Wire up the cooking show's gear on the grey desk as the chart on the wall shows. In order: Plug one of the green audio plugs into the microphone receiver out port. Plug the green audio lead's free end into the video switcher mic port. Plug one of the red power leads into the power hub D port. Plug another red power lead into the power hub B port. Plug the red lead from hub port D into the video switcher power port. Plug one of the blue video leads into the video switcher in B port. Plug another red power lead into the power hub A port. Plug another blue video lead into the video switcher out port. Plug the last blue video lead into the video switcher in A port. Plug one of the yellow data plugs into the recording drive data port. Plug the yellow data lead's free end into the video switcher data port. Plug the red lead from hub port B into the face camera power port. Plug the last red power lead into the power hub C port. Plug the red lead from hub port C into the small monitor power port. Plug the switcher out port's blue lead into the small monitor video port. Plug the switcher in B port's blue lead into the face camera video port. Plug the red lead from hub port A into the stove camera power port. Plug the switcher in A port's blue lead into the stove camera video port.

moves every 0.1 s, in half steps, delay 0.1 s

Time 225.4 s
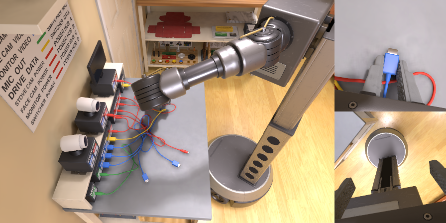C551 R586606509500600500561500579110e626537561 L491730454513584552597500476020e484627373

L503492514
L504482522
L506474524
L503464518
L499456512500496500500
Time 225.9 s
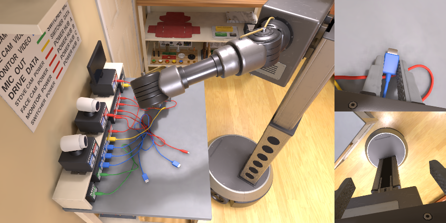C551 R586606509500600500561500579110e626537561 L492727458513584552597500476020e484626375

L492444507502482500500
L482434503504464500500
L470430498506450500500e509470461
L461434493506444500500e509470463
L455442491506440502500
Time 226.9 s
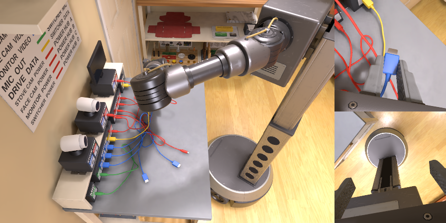C551 R586606509500600500561500579110e626537561 L474698455466579551583500556020e486614363

L436482481502434506500
L432486481500436506500
L424490482500436506500
L423498484500440506500
L427508485500448506500
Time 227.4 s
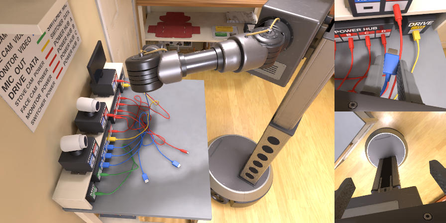C551 R586606509500600500561500579110e626537561 L457693450440576525537499593020e481609379

L435514489498458504500
L451518494498476502500e493506541
L466518497e499504514
L484512499
L496504498500500500500
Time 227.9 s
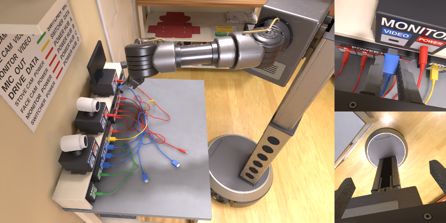C551 R586606509500600500561500579110e626537561 L441696448433574505508500600020e479610392

hold
hold
hold
hold
L494500500500500498500
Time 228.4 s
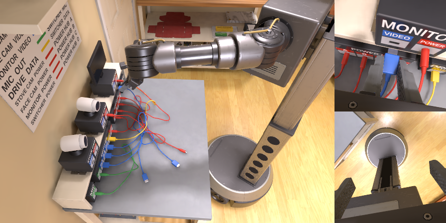C551 R586606509500600500561500579110e626537561 L440697448433574505508500600020e479611392

L488498501500498496500
L486498503500498496500
L488500503
L490500503
L492500501
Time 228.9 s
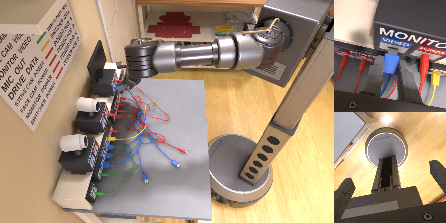C551 R586606509500600500561500579110e626537561 L438697448434575504507500600020e479610392

L494500500
hold
hold
L490500501
L486498501
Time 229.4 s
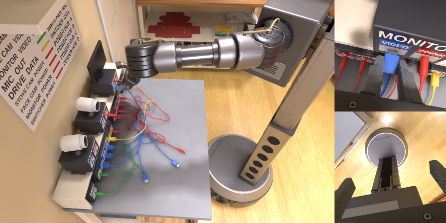C551 R587606509500600500561500579110e626537561 L437697448435576505507500600020e479610392

L480498501
L474498502
L470498502
L472498502
hold
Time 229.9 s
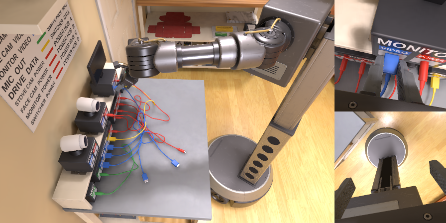C551 R587606509499600500561500579110e626537561 L435697448436577504507500600020e479610392

L474500502
L484500501
L494498500
L500498500
L502498500
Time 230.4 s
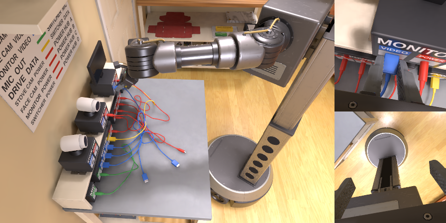C551 R586606509500600500561500579110e626537561 L435697448435576504507500600020e479610392

hold
hold
L502498502
hold
L502498502500500500510
L502498500500500500509
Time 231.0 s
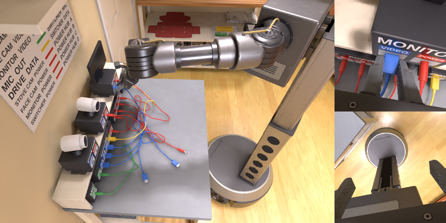C551 R586606509500600500561500579110e626537561 L435697448434575504507500600020e479611392

hold
hold
L504498500
L514492495
L529484488500498500500
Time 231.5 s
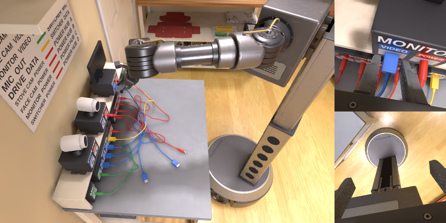C551 R587606509500600500561500579110e626537561 L436696448434575504507500600029e479610392

L548480472500490496500
L559482455499478490500e497476508
L561488437501466484500e497460514
L561496425500456480500e501448514
L554504418502450480500e503448508
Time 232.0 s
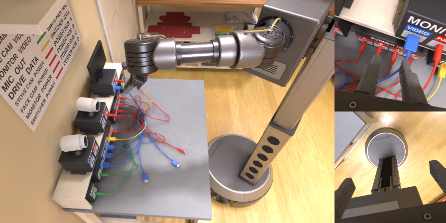C551 R586606509500600500561500579110e626537561 L449692439440580496492499600029e479605392

L546508418505448482500e503466492
L542514417505446482500e504490472
L540518415507444483500e505490465
L534518415507442487500e507492459
L530518418505442490500e508504451
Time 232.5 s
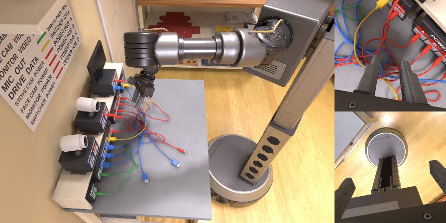C551 R586606509500600500561500579110e626537561 L461695417461589476447499585029e480597387

L526520420504444494500e509514453
L522522420500444498500
L520526416496442500500
L518528416494444502500
L514528417490444503500
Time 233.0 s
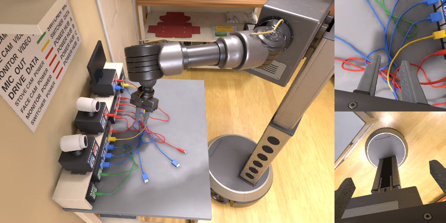C551 R586606509500600500561500579110e626537561 L467700397479591464413500550029e482600375

L510528417486446503500
L508532417482448503500
L504534417482450501500e498528502
L500538416480450500500
L498540418482454497500
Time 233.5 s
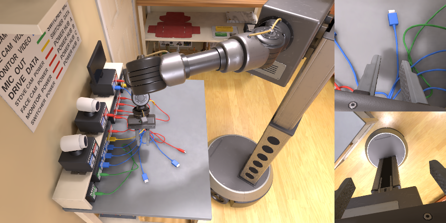C551 R586606509500600500561500579110e626537561 L470710372503584446400500495029e483608371

L496542426484462495500
L494540440488472497500
L495534462492482499500
L498524478496490498500
L499512492498498500500
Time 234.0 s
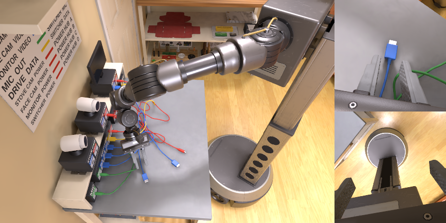C551 R586606509500600500561500579110e626537561 L469721354524576440407500463029e482620375

hold
hold
hold
L505514490
L509526481500502500500
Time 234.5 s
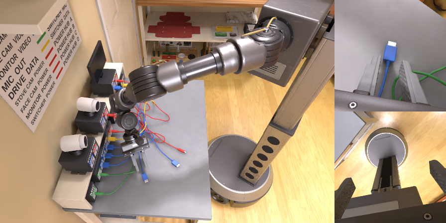C551 R586606509500600500561500579110e626537561 L469722353525576439407500462029e482621376

L508526479
L507520485500502500500
L507514487
L503510490
L503508492
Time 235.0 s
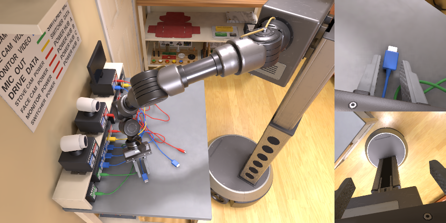C551 R586606509500600500561500579110e626537561 L471728348524575439407500463029e483625375

L504508494
Le505508490
hold
hold
L500500500
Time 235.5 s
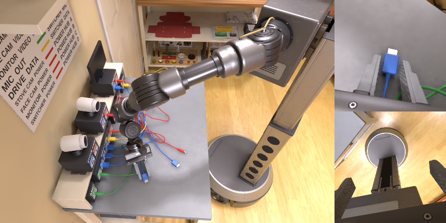C551 R586606509500600500561500579110e626537561 L472730347524575439407500463029e484627373

L500500500500500500471
hold
hold
hold
hold
hold
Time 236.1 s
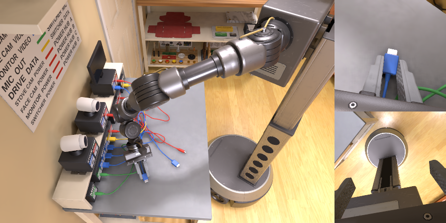C551 R586606509500600500561500579110e626537561 L472730347524575439407500463020e484627373

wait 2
L500482502
L498464504502502500500
L497450510506514502500
L493444519512530503500
L490438525518544505500
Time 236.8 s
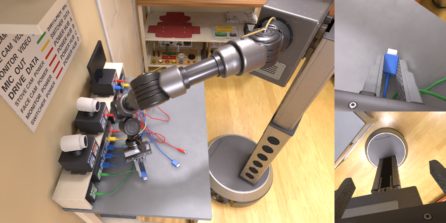C551 R586606509500600500561500579110e626537561 L471723348521577440405500468020e485621369

L484440533520550502500
L483448537520554500500
L479454540520556499500
L477458542516558497500
L475462544514560497500
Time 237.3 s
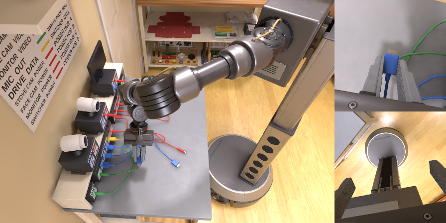C551 R587606509500600500561500579110e626537561 L467708357493587452401500515020e492608350

L475466544510560497500
L475468546504560498500
L474470548500562500500
L472474548496562504500
L468478549495560508500e502492496
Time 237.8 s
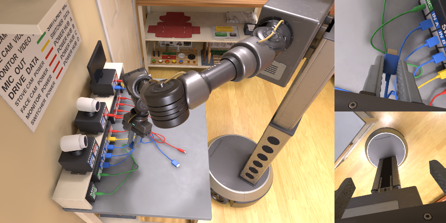C551 R586606509500600500561500579110e626537561 L460698369472591468425500566020e497606343

L466480549493560513500
L464482549493558517500
L464486549493556519500e518518477
L460492549496556522500e528524468
L455498547498552522500e529520464
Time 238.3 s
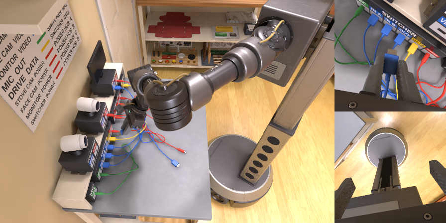C551 R586606509500600500561500579110e626537561 L451694382450585482467500594020e499606340

L451502542500544522500
L454510530499534518500
L463514517501520510500
L471514510502508504500
L484508505
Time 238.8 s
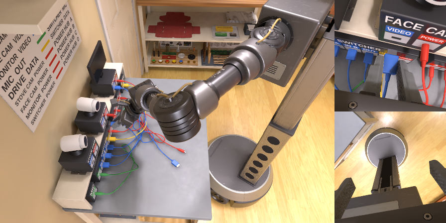C551 R586606509500600500561500579110e626537561 L439695392433574503506501600020e503610336

hold
hold
hold
hold
L494500500500500502500
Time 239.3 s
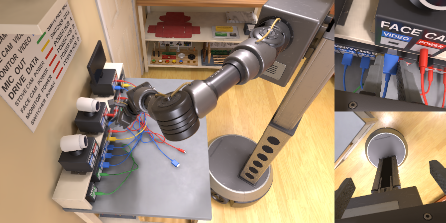C551 R586606509500600500561500579110e626537561 L436696393432574505508500600020e503610337

L488500501
L486498501500500502500
L486498501
L486498501
L484500501
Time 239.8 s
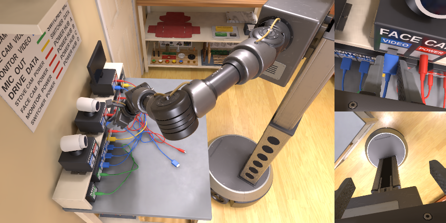C551 R586606509500600500561500579110e626537561 L434696393431573505508500600020e502611337

L480500501
L476500502
L470500502
L466500503
hold
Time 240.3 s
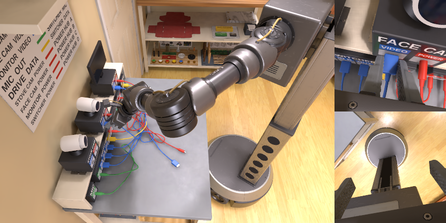C551 R587606509499600500561500579110e626537561 L432696393432574506508500600020e500610339

hold
L484500499
L496500500
L500500500
L502500500
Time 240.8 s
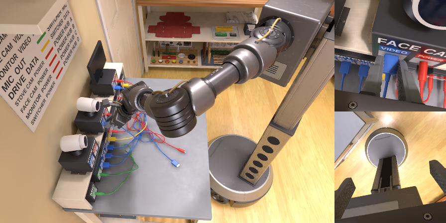C551 R587606509500600500561500579110e626537561 L431696393432574505508500600020e501610339

hold
hold
hold
hold
L502500502500500500510
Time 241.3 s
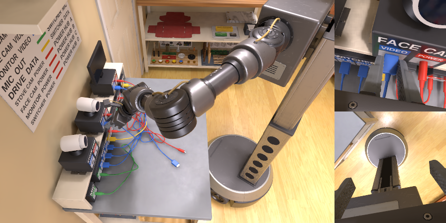C551 R586606509500600500561500579110e626537561 L431696393431573505508500600020e501611338

L502500502500500500509
hold
hold
L508494497
L524484496
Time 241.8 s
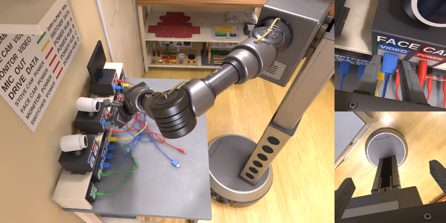C551 R586606509500600500561500579110e626537561 L432696394431573505508500600029e501611339

L542480495500492496500
L556482494499476490500
L562488493501462486491
L562496495503452484500
L560502494503444482500
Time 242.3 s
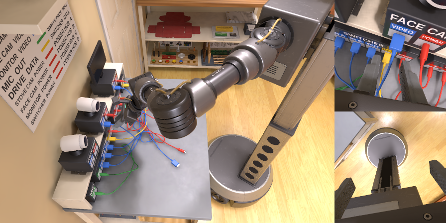C551 R587606509500600500561500579110e626537561 L442692392435576498496499600029e500609339

Re500500498 L558506492502438480500e442478589
L559510490505436482500e450472586
L557510488507434485500e462468575
L557512488507432485500e472472560
L555516490507432487500e480476550
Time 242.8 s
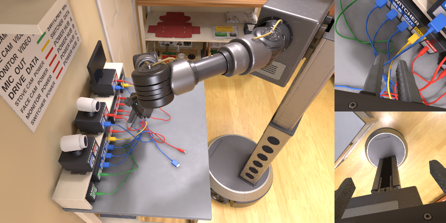C551 R586606509500600500561500579110e626537561 L460694390459587471441499581020e488603359

L553518490507434491500e487488535
L551518490506434496500e490502529
L552520492504432498500e490500527
L552522492500432498500e490500527
L550522492498434498500e492502523
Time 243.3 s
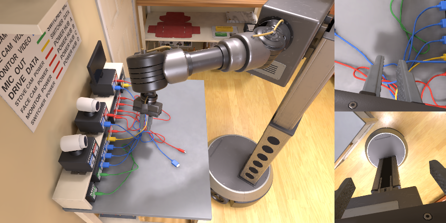C551 R586606509500600500561500579110e626537561 L474699387486591460405499531020e484601368

L550524492494434498500
L550524492492436499500
L549526490490436497500
L549528490488436495500
L551530490487436493500
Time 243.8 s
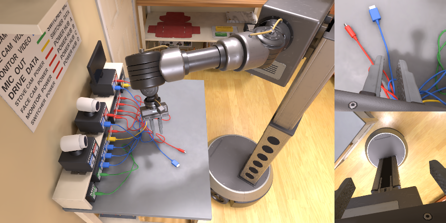C551 R586606509500600500561500579110e626537561 L488706385514588454405500470020e482605372

L552532492487438491500
L551536490487440489500e502534496
L549540490487442489500e505534492
L543540491491452489500e509540483
L535536491493462490500
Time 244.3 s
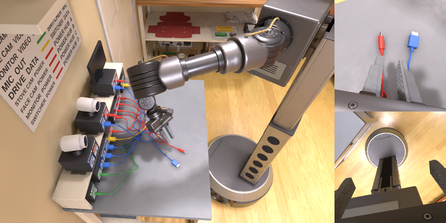C551 R586606509500600500561500579110e626537561 L501715382547579462437500422020e483614372

L524530494498476494500
L512520497500488498500
L504510500
L502502500
hold
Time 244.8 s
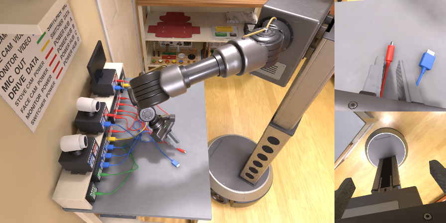C551 R586606509500600500561500579110e626537561 L507722381558576470454500411020e484621369

hold
L510512495500500498500
L519526491
L519526491
L516520493
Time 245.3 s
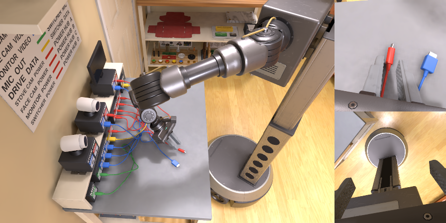C551 R586606509500600500561500579110e626537561 L509725380559575470454500411020e485622369

L512514493
L510512493
L508510495
L506506498
L504504500
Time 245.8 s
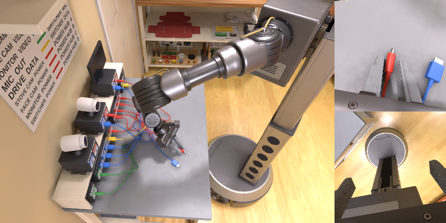C551 R586606509500600500561500579110e626537561 L512729378559575470454500411020e485625369

L502502500
hold
L500500500500500500480
hold
hold
